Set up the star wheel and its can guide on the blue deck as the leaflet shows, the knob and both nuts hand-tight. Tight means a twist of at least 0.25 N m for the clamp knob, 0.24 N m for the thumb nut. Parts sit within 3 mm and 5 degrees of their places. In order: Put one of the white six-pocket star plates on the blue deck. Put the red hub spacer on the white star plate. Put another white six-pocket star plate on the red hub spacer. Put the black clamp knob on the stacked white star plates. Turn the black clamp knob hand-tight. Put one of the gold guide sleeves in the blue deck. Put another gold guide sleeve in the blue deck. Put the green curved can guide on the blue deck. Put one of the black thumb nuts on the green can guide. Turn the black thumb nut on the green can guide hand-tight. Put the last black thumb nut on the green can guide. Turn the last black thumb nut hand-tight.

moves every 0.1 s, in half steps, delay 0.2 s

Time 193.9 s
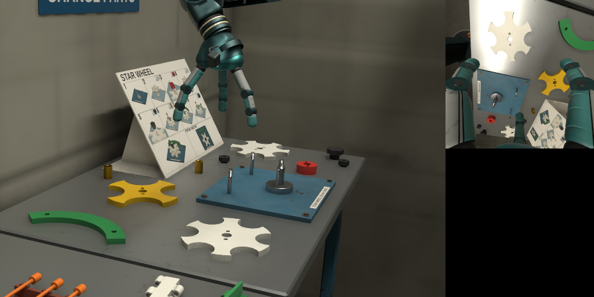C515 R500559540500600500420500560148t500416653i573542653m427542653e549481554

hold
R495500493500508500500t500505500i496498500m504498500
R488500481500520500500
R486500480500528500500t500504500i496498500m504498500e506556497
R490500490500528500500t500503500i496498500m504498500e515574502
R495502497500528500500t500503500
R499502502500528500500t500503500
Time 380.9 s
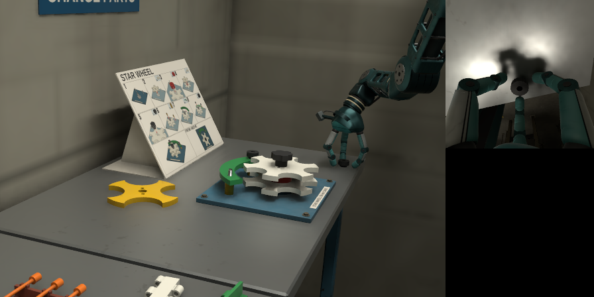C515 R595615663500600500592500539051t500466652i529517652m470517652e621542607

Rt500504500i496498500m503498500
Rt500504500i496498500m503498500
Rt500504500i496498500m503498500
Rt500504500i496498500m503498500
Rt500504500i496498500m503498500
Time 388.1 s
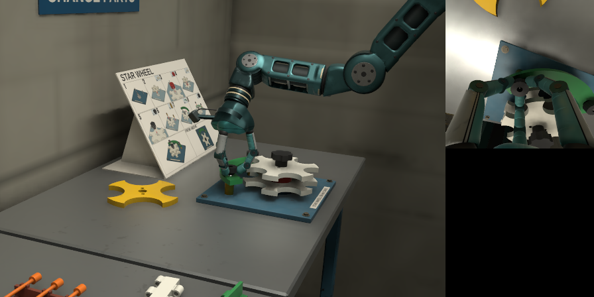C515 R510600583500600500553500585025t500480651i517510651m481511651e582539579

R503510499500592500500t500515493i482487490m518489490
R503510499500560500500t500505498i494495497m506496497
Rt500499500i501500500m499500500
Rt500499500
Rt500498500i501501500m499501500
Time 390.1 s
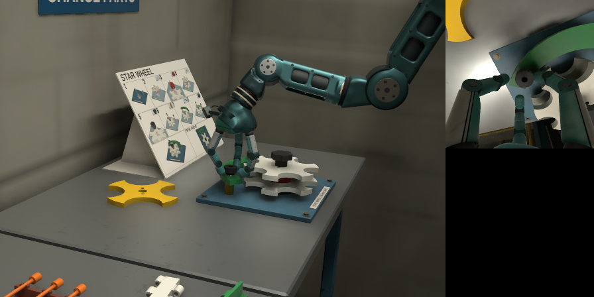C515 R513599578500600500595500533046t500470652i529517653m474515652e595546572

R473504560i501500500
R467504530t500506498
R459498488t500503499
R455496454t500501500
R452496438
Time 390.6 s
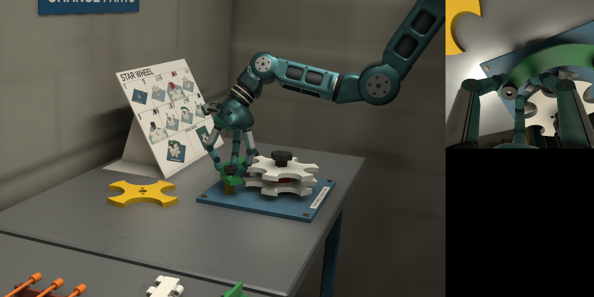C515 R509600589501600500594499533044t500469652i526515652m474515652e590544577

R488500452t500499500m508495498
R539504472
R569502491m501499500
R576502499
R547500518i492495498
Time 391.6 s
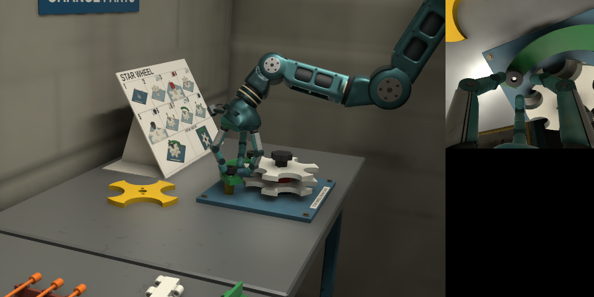C515 R513599584500600500594500533047t500464653i525515652m474515652e593546575

R455496454t500501500
R450496437t500499500
R486500451m508496498
R539504472
R571502492m501500500
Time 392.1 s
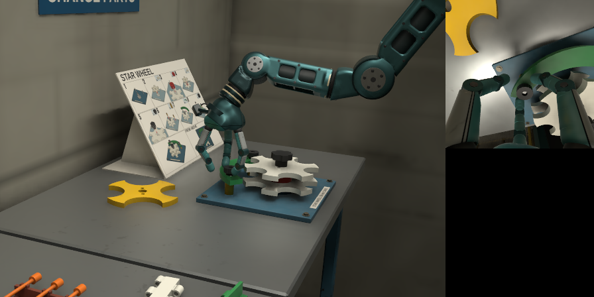C515 R504599582501600500594500533046t500471652i526515653m471517653e584541575

R579502499i497498499
R547500518i492495498
R504498541i496498499
R478502554
R470504561i501501500
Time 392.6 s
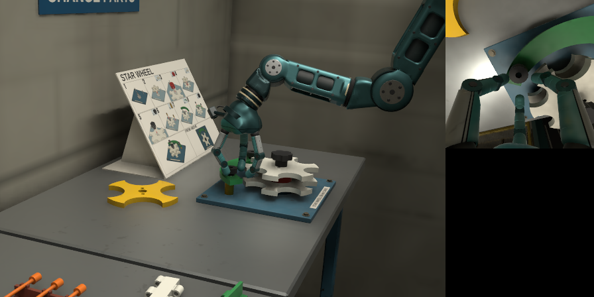C515 R515599580500600500594500533044t500470652i526515652m474515652e596547572

R466504531t500507499
R460500489t500503499
R455496454
R452496438t500499500
R486500451m508495498
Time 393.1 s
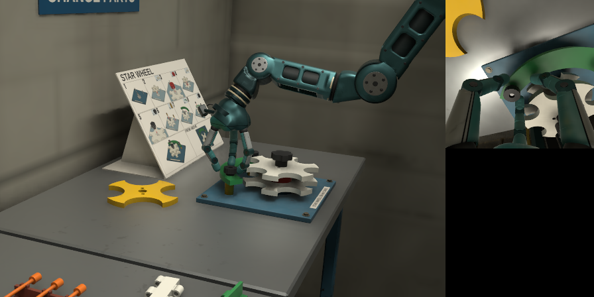C515 R508600588502600499594499533047t500471652i526515652m469518653e588543576

R538504473m504498499
R570502494
R581502495m499500500
R557500493i493496499
hold
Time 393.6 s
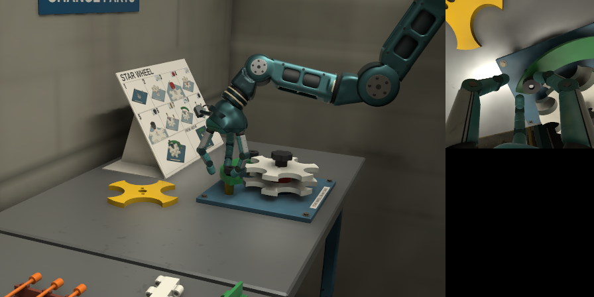C515 R508600579500600501594500533048t500470652i532519653m475515652e591545573

hold
hold
Ri501500500
hold
R506496501
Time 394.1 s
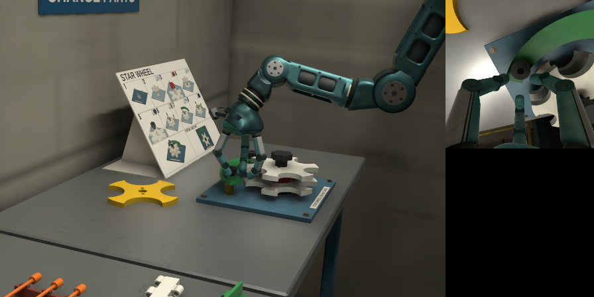C515 R515600577501600500594499533043t500470652i526515652m474515652e597547572

R504496500
hold
R499502502
hold
hold
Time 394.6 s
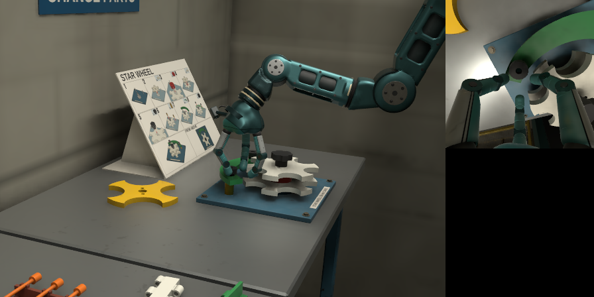C515 R516599578500600500594500533043t500470652i526515652m474515652e597547572

R495498525
R487500548
R480500560i502501501
R477502561
R470502529t500507499
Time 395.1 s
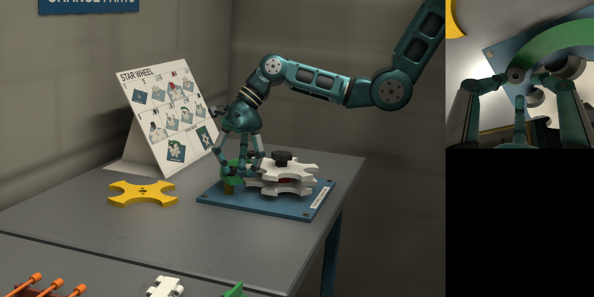C515 R514599582500600499594500533046t500465653i525515652m474515652e595546574

R460500486
R451498452t500501500
R452496438
R488500452t500499500m508496499
R541504473
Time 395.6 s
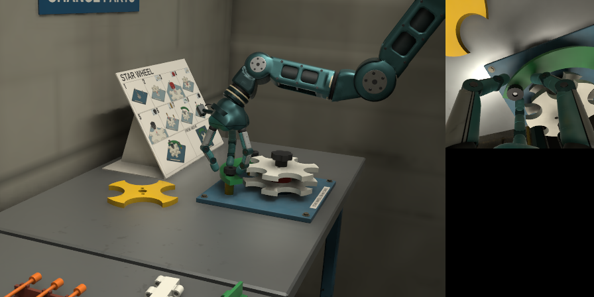C515 R507600585501600499594499533049t500471652i527515653m467519654e586542576

R569502491m501499500
R576500499i496498499
R544498520i493496498
R503498543
R479504557
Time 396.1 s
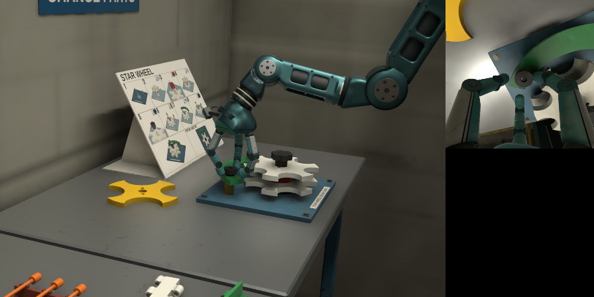C515 R514600579500600500594500533046t500470652i529517653m474515653e595547572

R472506562t500505499i502501501
R468504532t500508499
R461498492t500504499
R455496454t500501500
R450496437t500499500
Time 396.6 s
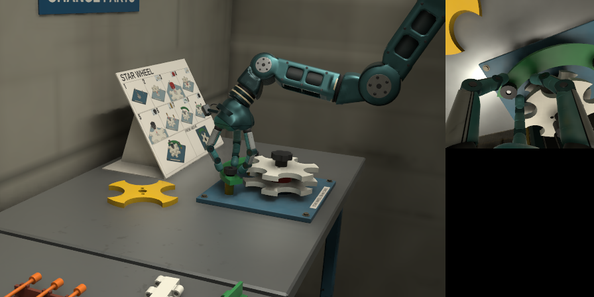C515 R510600589501600500594499533044t500470653i526515653m474515653e590544577

R487500449m508496498
R539504472
R571502492m501499500
R578502500
R546498519i492496498
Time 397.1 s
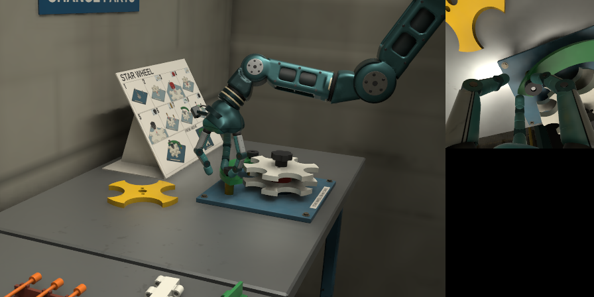C515 R505599579500600501594500533046t500470653i530517654m474515652e588543573

R504498541i497498499
R480504555
R471506564
R467504539t500507498i501501500
R462500494
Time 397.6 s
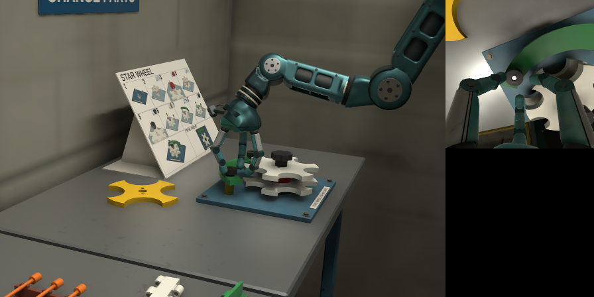C515 R513599583500600499594500534047t500464654i525514652m474515653e594546574

R454496456t500501500
R451494436t500499500
R480496438m506496498
R533504466t500499500m506497498
R568504490m501499499
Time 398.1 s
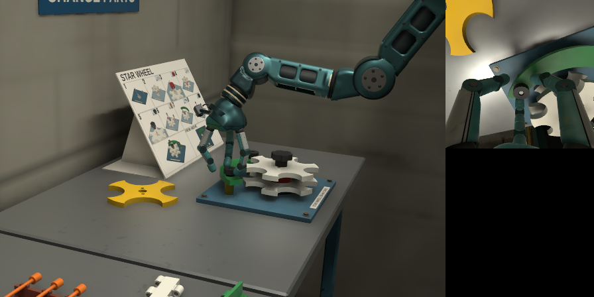C515 R505599583500600500594500533047t500470652i526515652m470518654e584541575

R581504502
R555500520i492495498
R511496538
R489502531
R488504525t500505499i502501501
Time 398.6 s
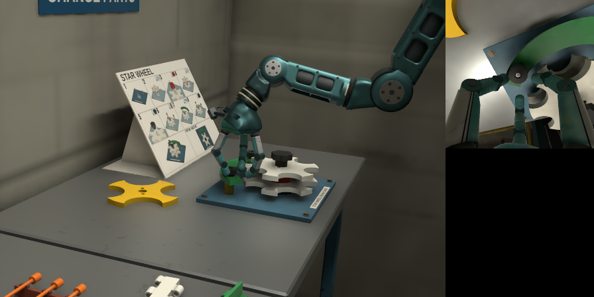C515 R515599580500600500594501533045t500468653i526515652m474515652e596547572

R494502522t500506499i502501501
Rt500506499
R506500515
R498500529t500509498
R484502544t500511497
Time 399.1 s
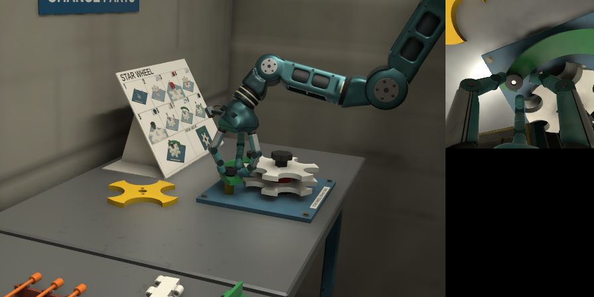C515 R513600583500600499594500533047t500465654i526515652m474515652e594546574

R470502529t500512497
R459502491t500509497
R450500458t500499500
R452496443t500498501i498499500m501500500
R489496466t500502500i494496498m511494497
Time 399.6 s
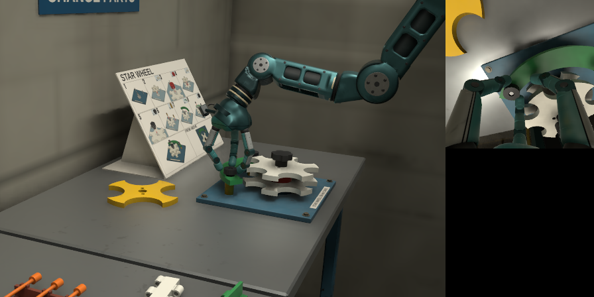C515 R509600588501600500594499533042t500475651i526515652m471517653e588543576

R541502500500494500500t500511496i484491493m518490493
R550502517500462500500t500518492i477487487m525486488
R532500513498426499500t500495502i503501501m498501502
R520502509499406497500t500488505i504502502m497502503
R515500506499408497500t500486506i505503503m497502503
